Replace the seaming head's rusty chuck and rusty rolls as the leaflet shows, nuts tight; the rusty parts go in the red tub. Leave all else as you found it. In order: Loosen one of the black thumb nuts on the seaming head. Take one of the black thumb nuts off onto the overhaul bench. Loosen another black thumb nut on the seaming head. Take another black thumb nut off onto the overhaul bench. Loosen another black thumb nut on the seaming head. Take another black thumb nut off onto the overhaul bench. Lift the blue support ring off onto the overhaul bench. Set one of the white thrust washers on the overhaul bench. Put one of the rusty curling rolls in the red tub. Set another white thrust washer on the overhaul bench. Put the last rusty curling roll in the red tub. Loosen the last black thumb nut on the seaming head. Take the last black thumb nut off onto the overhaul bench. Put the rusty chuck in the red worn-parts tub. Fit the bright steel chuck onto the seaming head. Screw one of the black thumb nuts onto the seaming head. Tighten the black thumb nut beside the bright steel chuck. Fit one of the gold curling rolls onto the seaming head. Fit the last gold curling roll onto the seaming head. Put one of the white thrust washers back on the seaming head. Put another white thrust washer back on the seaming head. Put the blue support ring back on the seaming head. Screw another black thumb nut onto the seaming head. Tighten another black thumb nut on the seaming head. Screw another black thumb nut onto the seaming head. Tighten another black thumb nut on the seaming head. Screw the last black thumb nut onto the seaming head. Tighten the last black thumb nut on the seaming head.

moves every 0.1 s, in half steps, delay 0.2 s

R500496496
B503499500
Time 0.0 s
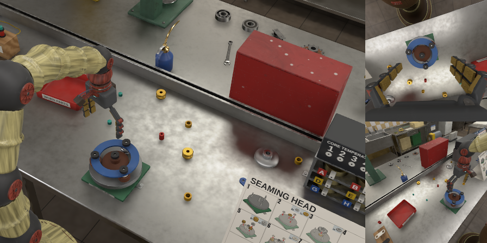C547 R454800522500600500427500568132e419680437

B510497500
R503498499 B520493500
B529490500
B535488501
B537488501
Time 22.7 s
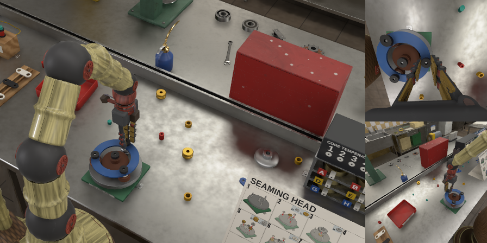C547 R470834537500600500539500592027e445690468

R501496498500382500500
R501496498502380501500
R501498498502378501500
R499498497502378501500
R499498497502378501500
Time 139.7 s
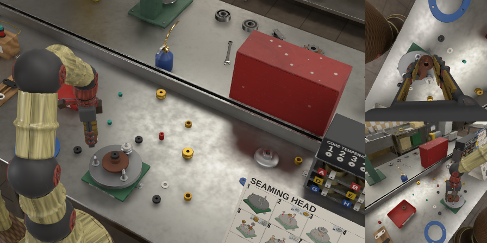C547 R438824536501600499480501598040e432686458

R463494599504470501500
R463494599504470501500
R462494601504470501500
R462496603502468501500
R463496604502468501500
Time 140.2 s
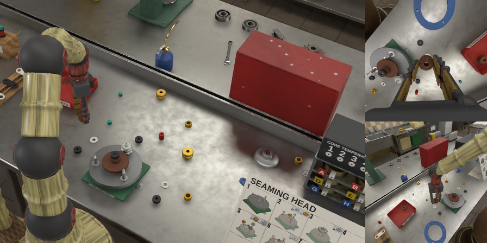C547 R430824559501600499457501590040e430691474

R463496604502470501500
R462494603504470501500
R462494601504470501500
R463496599502470501500
R464496602502470501500
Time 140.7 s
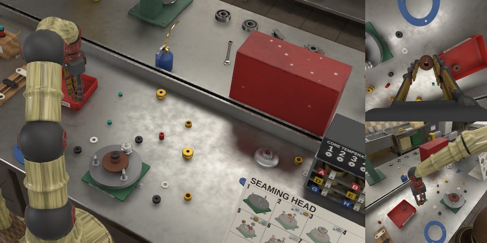C547 R418824589500600499433501574040e424704496

R465502600502468501500
R466520592504464501500
R470544576504462501500
R481566548504466501500
R492574520502472501500
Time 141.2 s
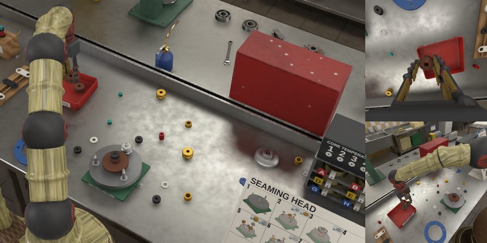C547 R410827611500600499416501554040e420719511

R500562500502482501500
R501540496503490499500
R502516494
R500504496
hold
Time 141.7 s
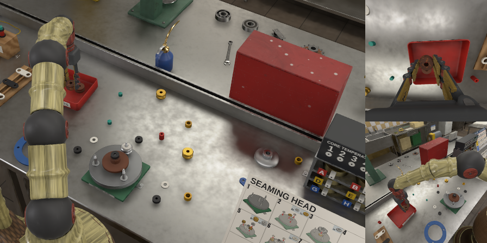C547 R408843616500600500408500538040e418731519

hold
hold
R501494496
hold
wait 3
R500514500
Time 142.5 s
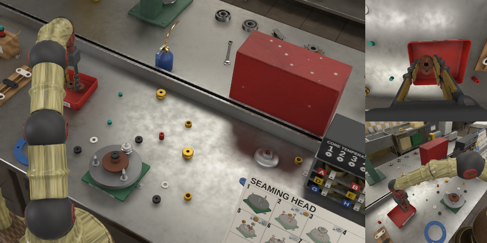C547 R408843616500600500408500538040e418731519

R501534503
R502550501
R503548499502500501500
R501538496
R500526494
R500516496
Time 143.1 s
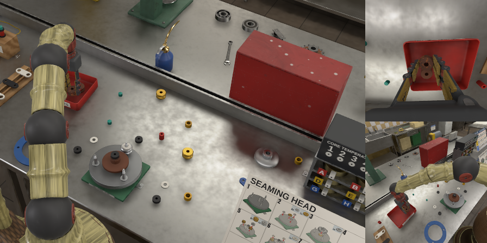C547 R408853617500600500408500538040e418738522

R500512496
hold
hold
R501502498500500500510
R501502498500500500507
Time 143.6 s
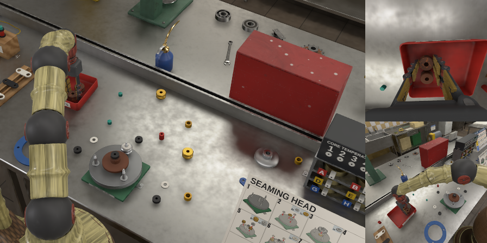C547 R408857617500600500408500538040e418739523

hold
R500502496
hold
hold
R500490496
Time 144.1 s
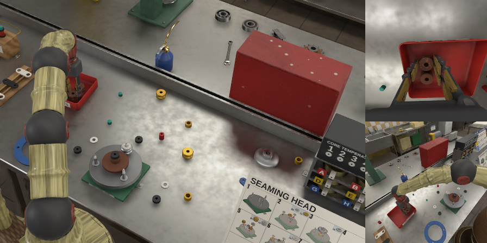C547 R408858617500600500408500538047e418740524

R501474496
R501454496
R501438496502504501500
R500430496500510500500
R499416497500530500500
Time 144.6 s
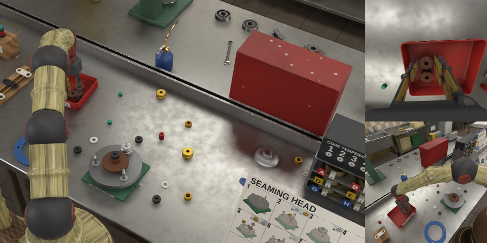C547 R409854617500600500408500538047e418738522

R501400496500552500500
R510396480500572500500
R521404457497582501500
R535434428497584501500
R547466407498578499500
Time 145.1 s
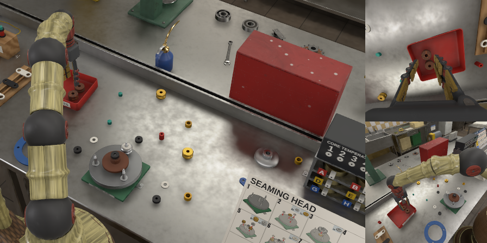C547 R410831615500600501430500571047e420722514

R554490395498574499500
R554494396500572500500
R554496396500572500500
R552498396498570499500
R554496395497570501500
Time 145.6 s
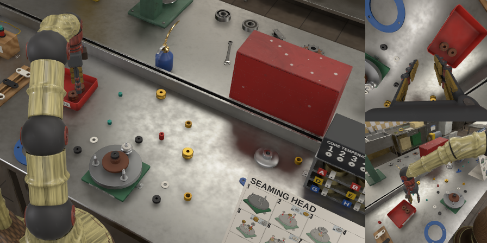C547 R421825595500600501483499599047e425708500

R554496395497570501500
R554496395498570499500
R554496395498570499500
R554496396498570499500
R554496396498570499500
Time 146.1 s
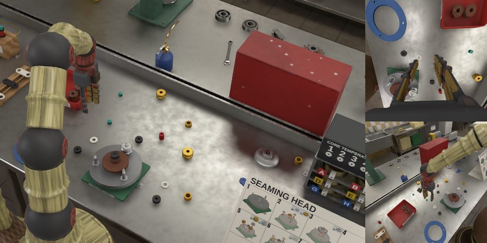C547 R436825567500600501548499588047e433694479

R554496396496570499500
R554496395498570499500
R554496395498570499500
R554498395498570499500
R552500402498568499500
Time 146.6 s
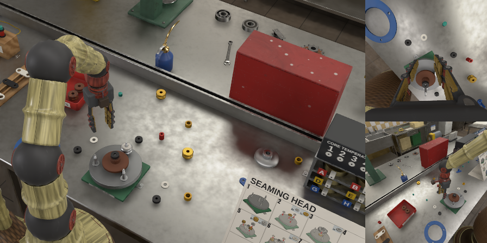C547 R450825541500600501590500544047e437687461

R545506412498564499500
R529518443498550499500
R515530472496532499500
R505536493496516499500
R501530498
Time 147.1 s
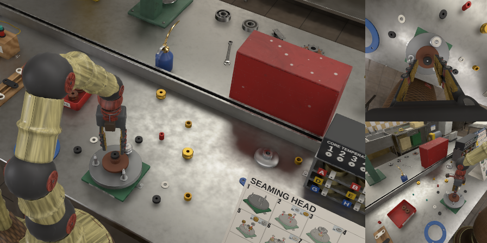C547 R461828522499600501600501493047e438685452

R500516496
hold
hold
R499496497
Re505490515
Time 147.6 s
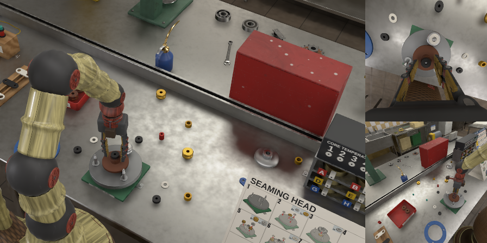C547 R461834521500600500599500488047e439687455

hold
hold
hold
hold
hold
